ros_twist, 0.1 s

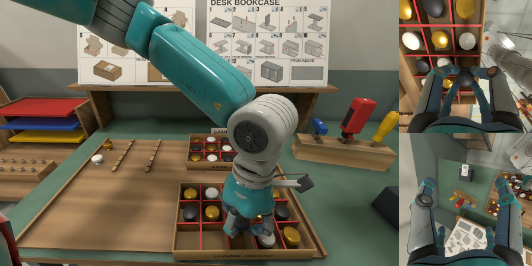R 496 -43 569, 24 -34 -91, 4 94 -34, 126, tips 0 -73 123, 72 0 123, 0 72 123, -72 0 123. L 341 98 87, 0 -1 -100, -14 -99 1, 29, tips 0 21 123, 22 0 123, 0 -22 123, -21 0 123. Base. Head 37 32. Camera 148 54 404, 68 51 -53, 60 -80 0

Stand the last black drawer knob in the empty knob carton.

right_twist: {linear: {x: 0.000, y: 0.000, z: 0.000}, angular: {x: 0.00, y: 0.00, z: 0.00}}
right_gripper: {position: 0.126}
right_thumb: {thumb_x: 0.000, thumb_y: 0.000, thumb_z: 0.000}
right_index: {index_x: 0.000, index_y: 0.000, index_z: 0.000}
right_middle: {middle_x: 0.000, middle_y: 0.000, middle_z: 0.000}
right_ring: {ring_x: 0.000, ring_y: 0.000, ring_z: 0.000}
left_twist: {linear: {x: -0.001, y: -0.002, z: -0.007}, angular: {x: 0.00, y: 0.00, z: 0.00}}
left_gripper: {position: 0.015}
left_thumb: {thumb_x: 0.000, thumb_y: 0.000, thumb_z: 0.000}
left_index: {index_x: 0.000, index_y: 0.000, index_z: 0.000}
left_middle: {middle_x: 0.000, middle_y: 0.000, middle_z: 0.000}
left_ring: {ring_x: 0.000, ring_y: 0.000, ring_z: 0.000}
cmd_vel: {linear: {x: 0.000, y: 0.000}, angular: {z: 0.00}}
head: {pan: 0.00, tilt: 0.00}
